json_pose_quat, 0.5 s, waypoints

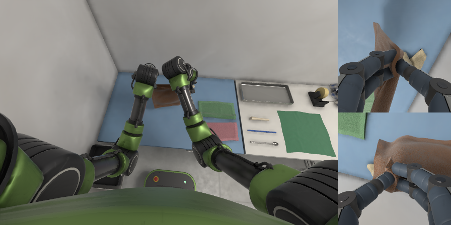R 586 -36 1103, 21 0 -98, -40 91 -8, 0, tips 0 -8 144, 12 5 146, -12 7 146. L 585 145 1102, 21 -1 -98, 96 21 20, 0, tips 0 6 145, 12 -4 147, -12 -3 146. Base. Head 6 63. Camera 97 7 1752, 45 5 -89, 10 -99 0
{"right": {"position": [0.586, -0.036, 1.103], "rotation": [0.104, -0.207, 0.973, -0.021], "gripper": 0.000, "thumb": [0.000, -0.008, 0.144], "index": [0.012, 0.005, 0.146], "middle": [-0.012, 0.007, 0.146]}, "left": {"position": [0.585, 0.145, 1.102], "rotation": [0.082, 0.626, 0.773, 0.063], "gripper": 0.000, "thumb": [0.000, 0.006, 0.145], "index": [0.012, -0.004, 0.147], "middle": [-0.012, -0.003, 0.146]}, "base": [0.000, 0.000, 0.000], "head": [0.101, 1.100]}

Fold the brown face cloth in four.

{"right": {"position": [0.633, -0.037, 1.099], "rotation": [0.103, -0.208, 0.972, -0.022], "gripper": 0.001, "thumb": [0.000, 0.021, 0.125], "index": [0.012, -0.019, 0.133], "middle": [-0.012, -0.017, 0.133]}, "left": {"position": [0.630, 0.146, 1.098], "rotation": [0.079, 0.630, 0.770, 0.066], "thumb": [0.000, -0.026, 0.124], "index": [0.012, 0.024, 0.131], "middle": [-0.012, 0.021, 0.132]}, "head": [0.103, 1.100]}
